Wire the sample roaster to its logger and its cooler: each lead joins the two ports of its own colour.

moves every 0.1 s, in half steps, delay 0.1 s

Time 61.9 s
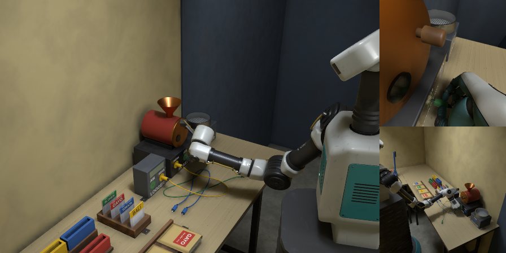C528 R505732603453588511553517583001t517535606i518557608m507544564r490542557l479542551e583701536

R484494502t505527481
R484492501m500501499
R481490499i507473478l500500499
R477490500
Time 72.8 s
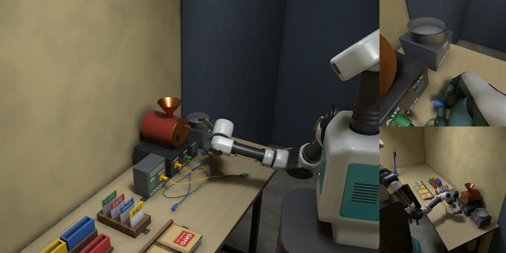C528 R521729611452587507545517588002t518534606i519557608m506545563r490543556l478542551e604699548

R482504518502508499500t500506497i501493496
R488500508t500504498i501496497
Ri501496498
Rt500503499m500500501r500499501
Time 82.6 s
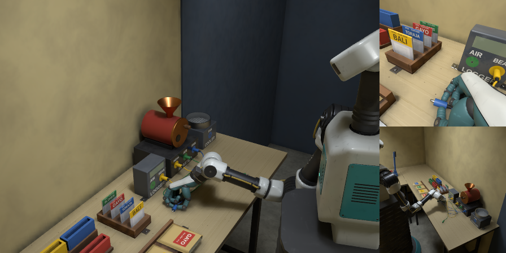C528 R491742536483588456407501537003t517532606i518558608m506544574r490541566l478539559e596712519

Rt501509496i501492496
Rm500500497r500500497
R501492498i502491496m500500497r500500497l501501498
R502486499m500500497l501501498
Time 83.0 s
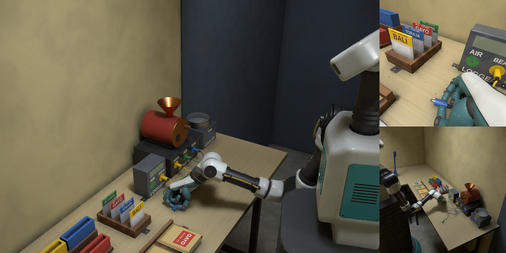C528 R491742536483588456407501537001t518534605i518557607m506544570r490540562l479540556e596712519

R504470505500506500500m500500497r500500497l500500498
R508452514498512501500m500500497l500500498
R518440532498522501500m500500497r500501497l500500498
R529434552498534499500
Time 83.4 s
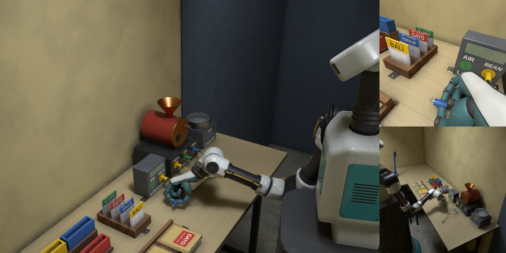C528 R492736538480588457409501542001t518534606i519557608m506544566r490540559l479540554e597711521

R539442570495542497500m500500497r500501498l500501498
R545456585495544497500
R551474598495546497500m500501498r500501498
R553488603496546499500
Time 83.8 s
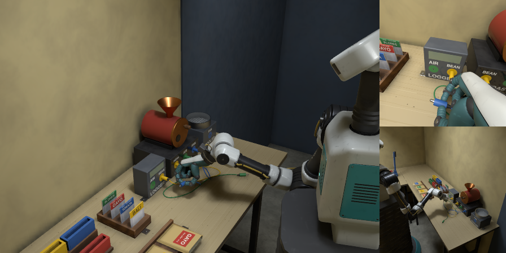C528 R500726554470587462426504567001t518534606i519557608m506544563r490541557l478541552e605709531

R553496603496546499500
R555498605495546497500
R556496607495546497500
R553498605496546499500
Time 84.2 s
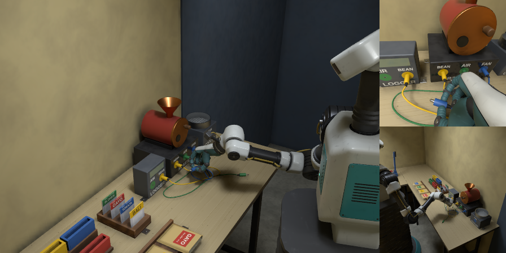C528 R511725576459586470451507587002t518534606i519557608m506545563r490542556l478541551e619701547

R553498603496546499500
R553498605495546497500
R553496605495546497500
R553498605495546497500
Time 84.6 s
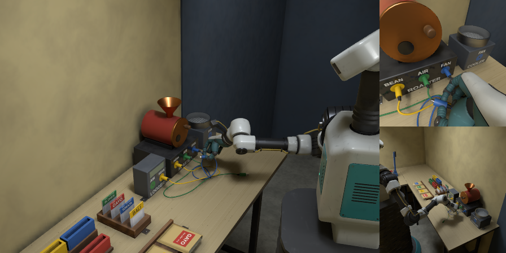C528 R522725599452586481481511598002t518534606i519557608m506545563r490542556l478541551e628687561

R554498607497546497500
R553496605498546499500
R551500604496546499500
R546504601495548497500
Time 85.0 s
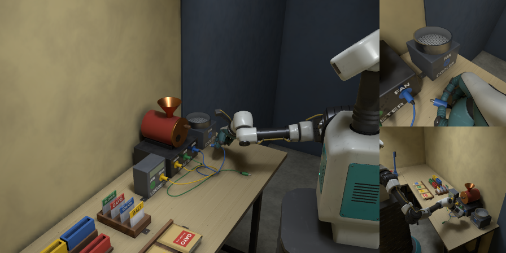C528 R533725621449586495514514598002t518534606i519557608m506545563r490542556l478541551e631676568

R536512598495546497500
R520518586497542497500
R506522571498534499500
R490518551499524498500
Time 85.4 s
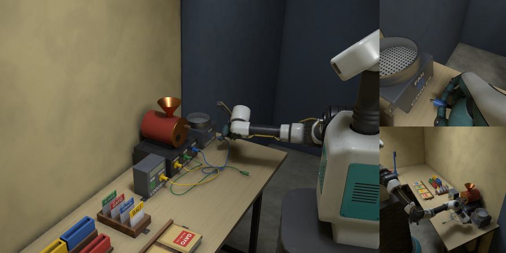C528 R540729642451587507543517589002t518534606i519557608m506545563r490542556l478541551e622680567

R482512532499514498500
R480506516
R485502506502502499500
hold
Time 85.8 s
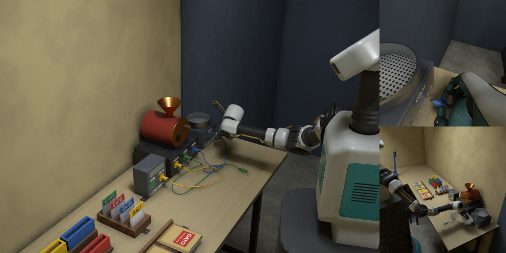C528 R537732649452587510551518584002t518534606i519557608m506545563r490542556l478541551e607685564

hold
hold
R497494497
R492494500
R488494501
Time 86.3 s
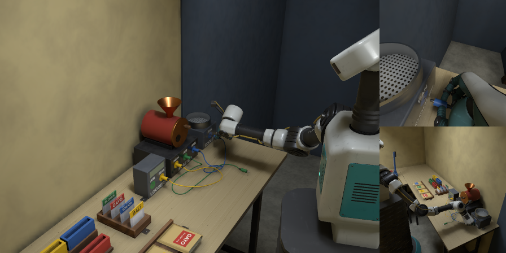C528 R537732649452587511551517584002t518534606i519557608m506545563r490542556l478541551e604685563

R490494501
R492494502
R496496501
R496496501
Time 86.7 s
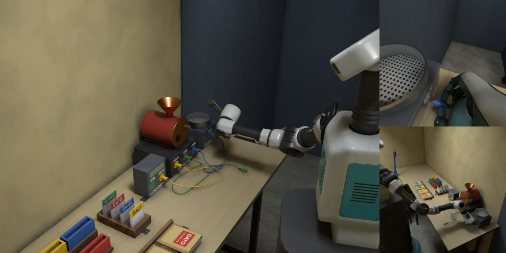C528 R535731650452587511551517584002t518534606i519557608m506545563r490542556l478541551e601685562

R496496501
hold
hold
hold
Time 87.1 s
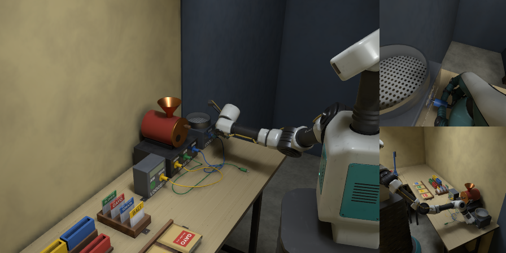C528 R534732650452587511551517584002t517534606i519557608m506545563r490542556l478541551e599685562

R494494500t502514493i502485491m500500501r500501501
R490494501t504523486i504478483m500500502l500500501
R485492500t505526482i506475479m500500501
R481492499500500500500t505527481i506474478r499500499l500501500
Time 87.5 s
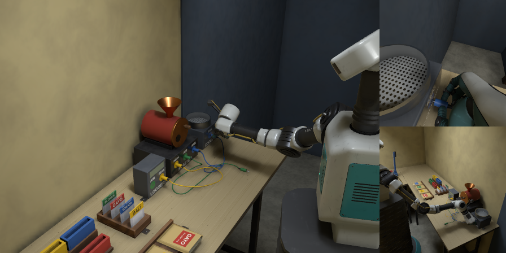C528 R534732651452587511551517584001t517534606i519557608m506545563r490543557l478541551e598685562

R479490498m500500499
R478488496t506526482
R474488497
R472486498
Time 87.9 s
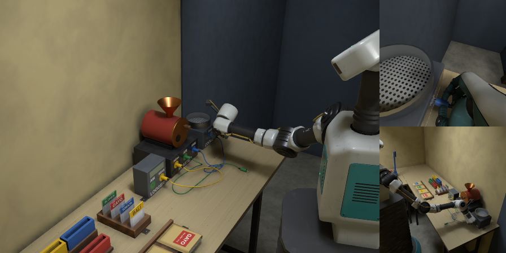C528 R532732651453588511552517584000t516536605i518558608m506545563r489543556l478542551e594685561

R476488496
hold
hold
R487490498502496506500
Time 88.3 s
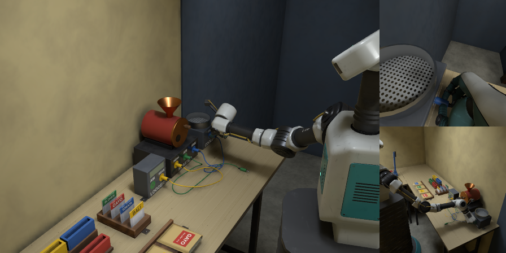C528 R531732651454588511552517583000t517538605i518560609m506545563r489543556l478542551e592684561

R493492498
R498492499
R501494498
R501494498502498501500
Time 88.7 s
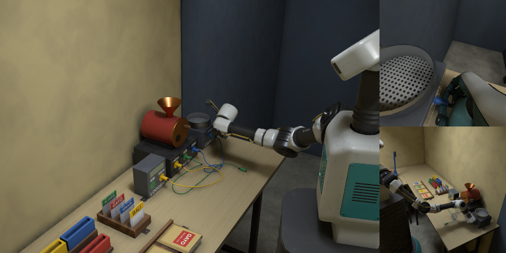C528 R531732651452587510551518584000t517538605i518560609m506545563r489543556l478542551e595685562

Rt504524481
hold
hold
R501494498500500500500
R506494498499502498500
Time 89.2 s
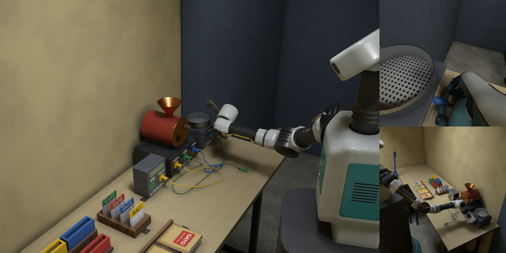C528 R531732651451587511550518585000t518538605i518559609m506545563r489543556l478542551e596685562

hold
Rt503522483i506474480r500501499l500500499
Rt504524481i507472478
hold
hold
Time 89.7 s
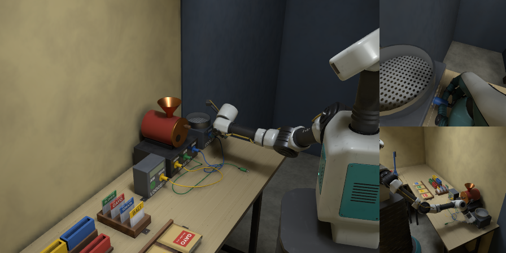C528 R532732651452587511551518584000t518537606i518559609m506545563r490543555l477542551e596685562

Rt501514492i503484491
Rt500500499i500499500
Rt500498500i500502500
Rt500496500i499504500
R503496497t500492501i499509499m500499503r500499502l501499502
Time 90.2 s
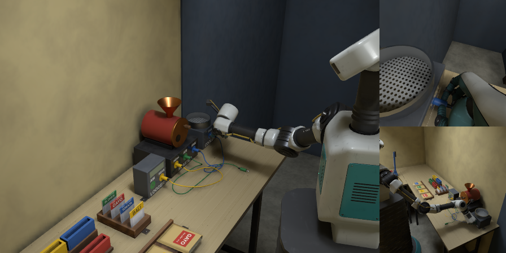C528 R532731651452587511551518584002t518535606i518560609m506545563r490543555l477542550e596685562

Rt500490502i499507499m500500506r500497504
Rt499494500i499504499m500500506r500498507l501498505
Rt500499499m500500506r500499504l500499503
Rt500501499i500499500m500499505l501499505
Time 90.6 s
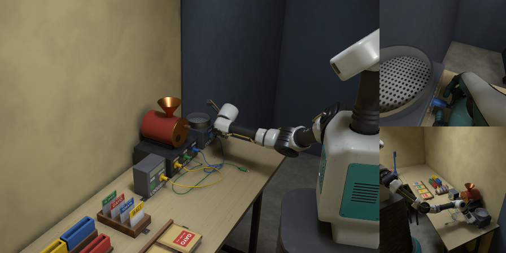C528 R532731651452587511551518584015t518526608i517568608m506544568r490541559l478541553e596685562

Rm500499504r500500502l501499504
R503490497
R505484496r500500502
R511476495498496501500r500500502l500500501
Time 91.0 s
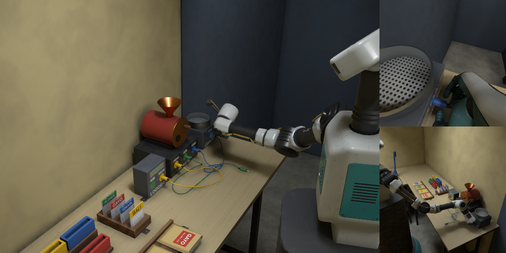C528 R532731651452587511551518584013t518527607i517567608m506543574r490541563l479539558e597685562

R517470493497490503500r500500502
R522468490495478504500
R525472485491464507500
R527478478488452508500
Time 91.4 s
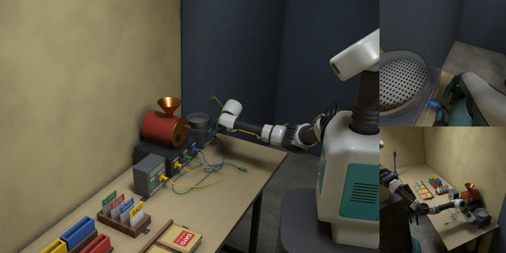C528 R535727650450587506545520587013t518527607i517567608m506543574r490541565l478539559e605682565

R528484473486446508500r500499501
R527486471486442508500
R525488470487440506500
R522490467488438503500
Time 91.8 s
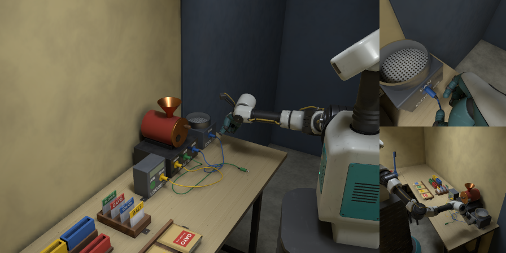C528 R540724644448583480510530595013t518527606i517567608m506543574r490540566l479539559e623668574

R521494463488440503500
R519496459490440503500
R520498455492440502500
R519498451496438501500
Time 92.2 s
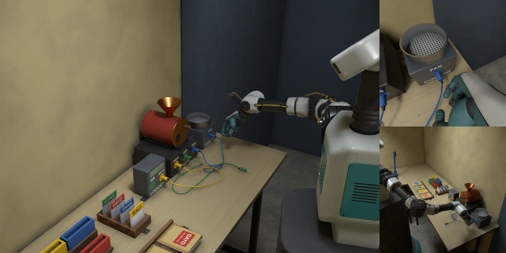C528 R544723636461580453469537588013t518527606i517567608m506543574r490540566l479539559e625658577

R519498449498438501500
R518498447501438502500
R516498446501438504500
R518498447504438505500
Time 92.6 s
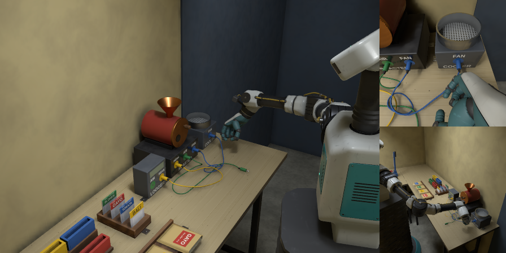C528 R549724626484578440435538566013t518527606i517567608m506543574r490540566l479539559e623659577

R518498447506438507500
R520500446507438509500
R518500447505438511500
R517504451504440513500
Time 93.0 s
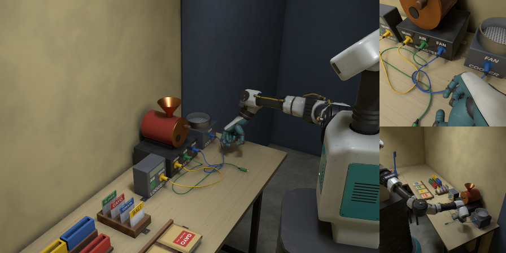C528 R553724616507580441411532533013t518527606i517567608m506543574r490540566l479539559e622660577

R515508456505440517500
R512512463503442518500
R510514468502442520500
R511518472499442519500
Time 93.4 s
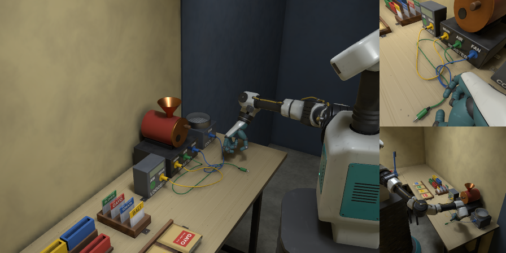C528 R556727608521584450402521494013t518527606i517567608m506543574r490540566l479539559e619664576

R511520472499442519500
R509518474497446520500
R508514477497450518500
R507510481498462513500
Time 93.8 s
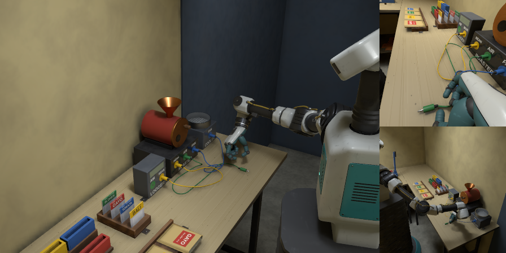C528 R558731603528587459411507455013t518527606i517567608m506543574r490540566l479539559e610671573

R504506484498474509500
R505502490497484505500
hold
R503496495
